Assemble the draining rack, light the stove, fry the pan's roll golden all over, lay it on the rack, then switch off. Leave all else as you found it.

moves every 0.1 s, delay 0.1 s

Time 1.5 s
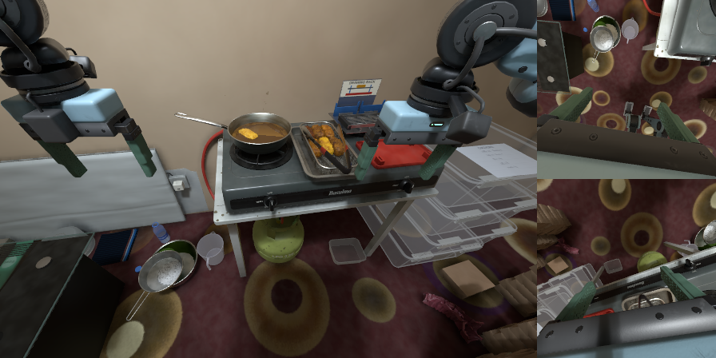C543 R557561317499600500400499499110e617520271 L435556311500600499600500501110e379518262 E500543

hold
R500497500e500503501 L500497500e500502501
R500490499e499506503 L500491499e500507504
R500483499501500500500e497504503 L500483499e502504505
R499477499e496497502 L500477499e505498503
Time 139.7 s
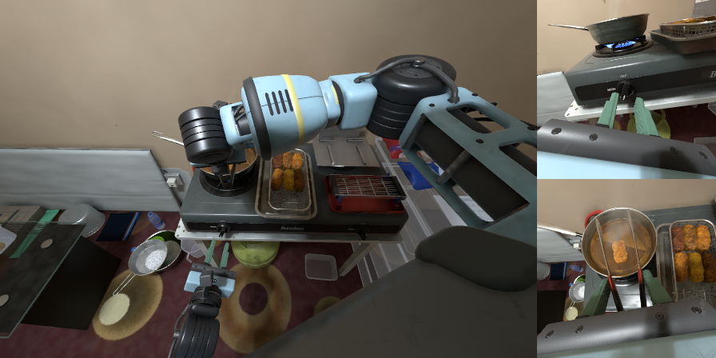C549 R472591345493581558599498515055e552536323 L466637308501521598592538491028e454623178 E476549

hold
hold
hold
hold
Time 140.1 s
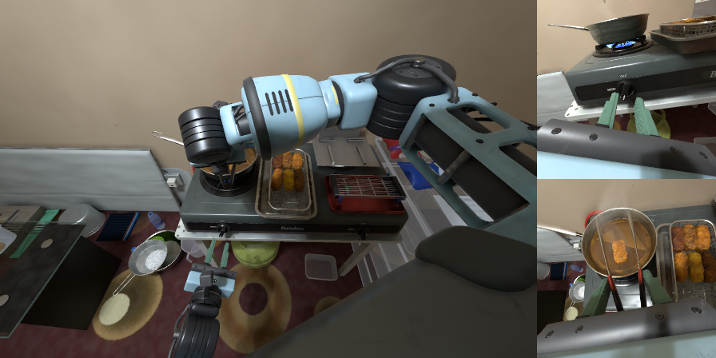C549 R472591345493581558599498515055e552536323 L466637308501521598592538491028e454623178 E476549

hold
hold
hold
hold
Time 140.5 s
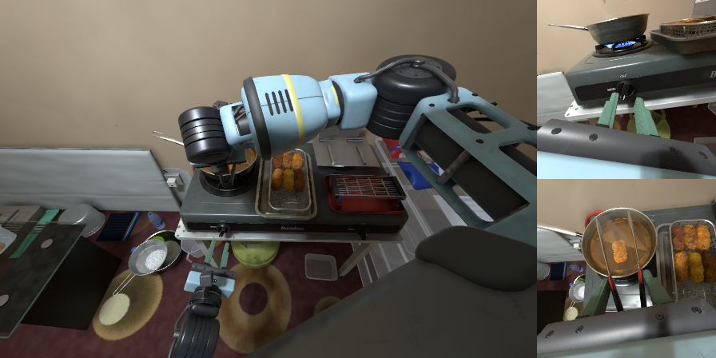C549 R472591345493581558599498515055e552536323 L466637308501521598592538491028e454623178 E476549

hold
hold
hold
hold
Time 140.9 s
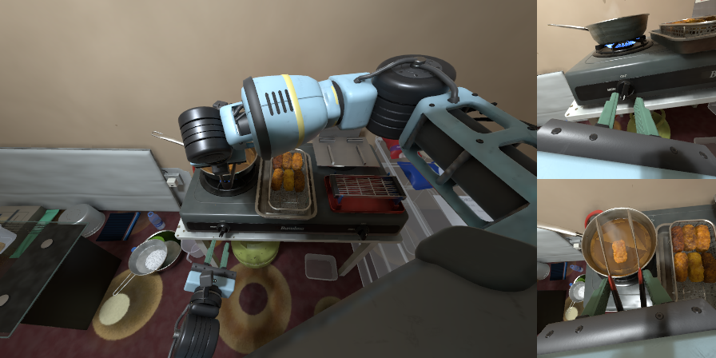C549 R472591345493581558599498515055e552536323 L466637308501521598592538491028e454623178 E476549

hold
hold
hold
hold
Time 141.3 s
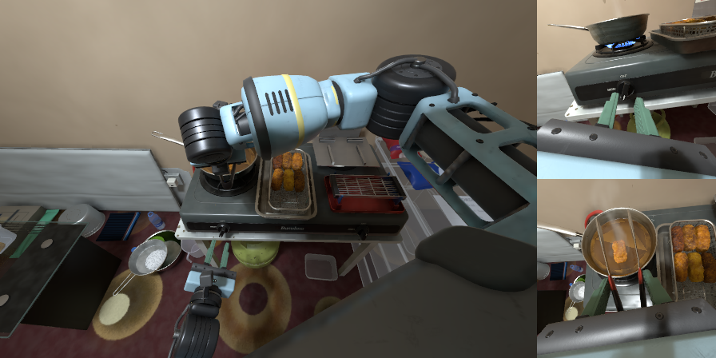C549 R472591345493581558599498515055e552536323 L466637308501521598592538491028e454623178 E476549

hold
hold
hold
hold
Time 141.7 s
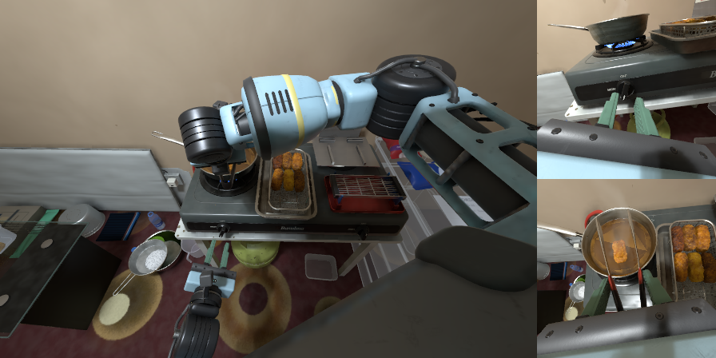C549 R472591345493581558599498515055e552536323 L466637308501521598592538491028e454623178 E476549

hold
hold
hold
hold
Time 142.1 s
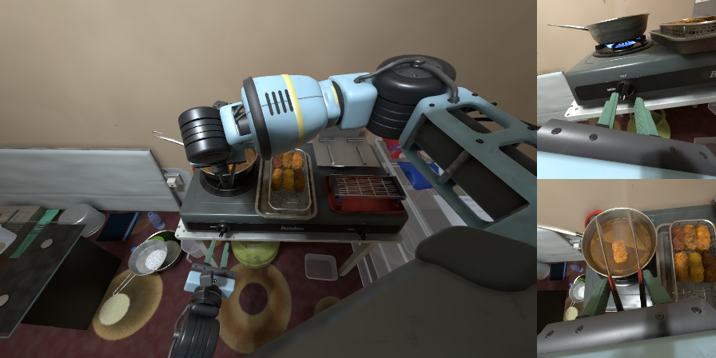C549 R472591345493581558599498515055e552536323 L466637308501521598592538491028e454623178 E476549

hold
hold
hold
hold
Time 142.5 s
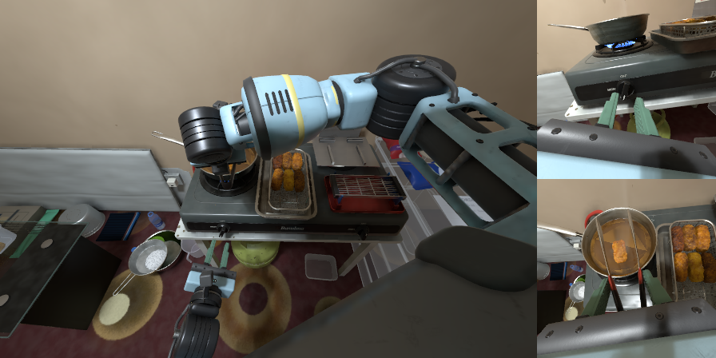C549 R472591345493581558599498515055e552536323 L466637308501521598592538491028e454623178 E476549

hold
hold
hold
hold
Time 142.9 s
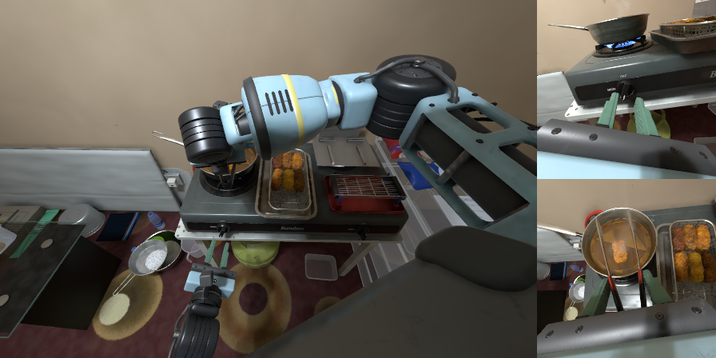C549 R472591345493581558599498515055e552536323 L466637308501521598592538491028e454623178 E476549

hold
hold
hold
hold
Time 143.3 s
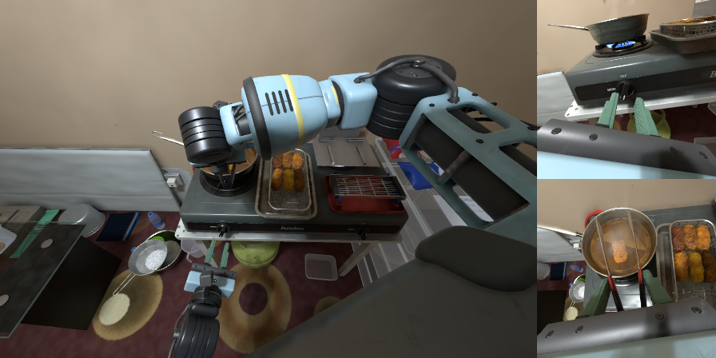C549 R472591345493581558599498515055e552536323 L466637308501521598592538491028e454623178 E476549

hold
hold
hold
hold
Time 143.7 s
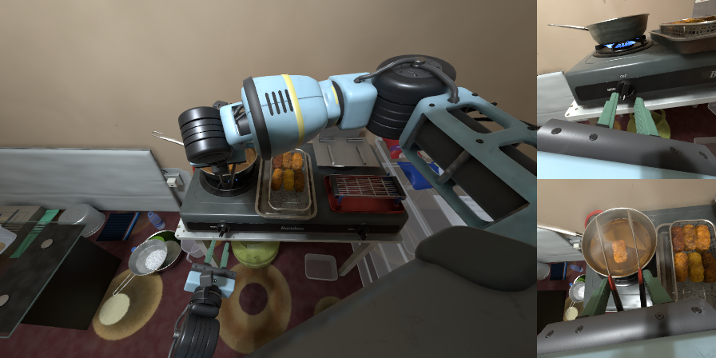C549 R472591345493581558599498515055e552536323 L466637308501521598592538491028e454623178 E476549

hold
hold
hold
hold
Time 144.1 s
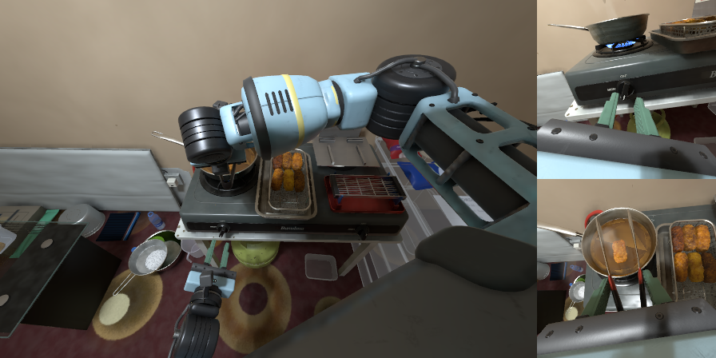C549 R472591345493581558599498515055e552536323 L466637308501521598592538491028e454623178 E476549

hold
hold
hold
hold
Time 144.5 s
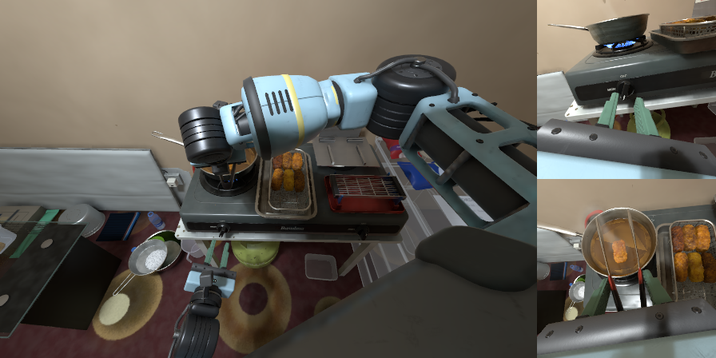C549 R472591345493581558599498515055e552536323 L466637308501521598592538491028e454623178 E476549

hold
hold
hold
hold
